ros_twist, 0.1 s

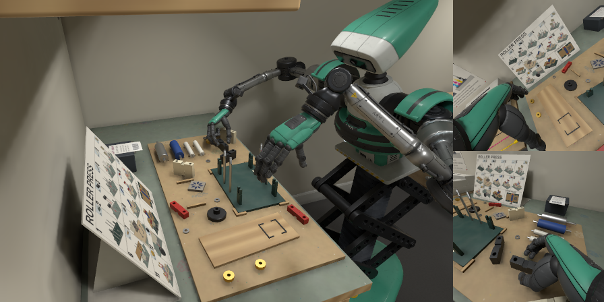R 508 -299 846, -6 55 -84, 99 11 0, 36, tips 15 21 124, 24 72 126, 7 73 125, -10 40 66, -22 39 59. L 558 237 1040, 0 0 -100, -100 0 0, 96, tips 15 12 123, 21 -106 124, 4 -106 125, -12 -107 122, -28 -104 102. Base. Camera 898 767 1415, -31 -82 -47, -94 35 1

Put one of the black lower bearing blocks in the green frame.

right_twist: {linear: {x: 0.002, y: -0.001, z: -0.015}, angular: {x: 0.00, y: 0.00, z: 0.00}}
right_gripper: {position: 0.028}
right_thumb: {thumb_x: 0.000, thumb_y: 0.000, thumb_z: 0.000}
right_index: {index_x: 0.000, index_y: 0.000, index_z: 0.000}
right_middle: {middle_x: 0.000, middle_y: 0.000, middle_z: 0.000}
right_ring: {ring_x: 0.000, ring_y: 0.000, ring_z: 0.000}
right_little: {little_x: 0.000, little_y: 0.000, little_z: 0.000}
left_twist: {linear: {x: 0.000, y: 0.000, z: 0.000}, angular: {x: 0.00, y: 0.00, z: 0.00}}
left_gripper: {position: 0.096}
left_thumb: {thumb_x: 0.000, thumb_y: 0.000, thumb_z: 0.000}
left_index: {index_x: 0.000, index_y: 0.000, index_z: 0.000}
left_middle: {middle_x: 0.000, middle_y: 0.000, middle_z: 0.000}
left_ring: {ring_x: 0.000, ring_y: 0.000, ring_z: 0.000}
left_little: {little_x: 0.000, little_y: 0.000, little_z: 0.000}
cmd_vel: {linear: {x: 0.000, y: 0.000}, angular: {z: 0.00}}
